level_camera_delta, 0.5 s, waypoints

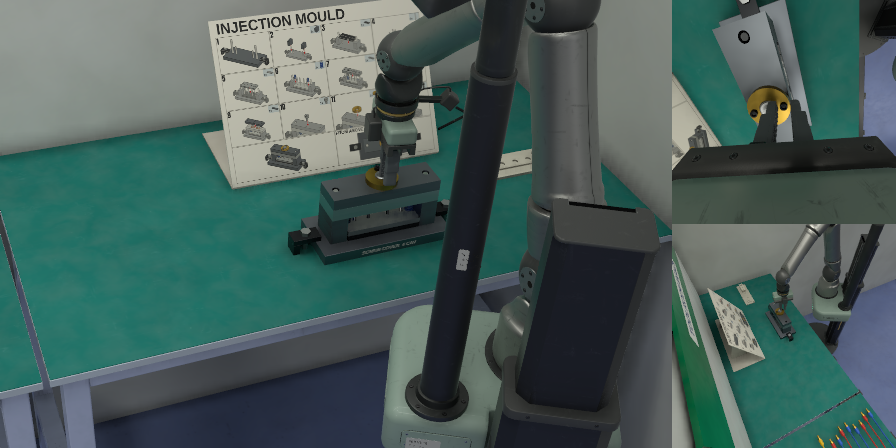R 155 1033 1492, 0 100 0, 21 0 -98, 16. Base. Camera 1173, 4 61 79, 100 -7 0

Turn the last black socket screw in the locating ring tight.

R500500500500364500500 B500500500
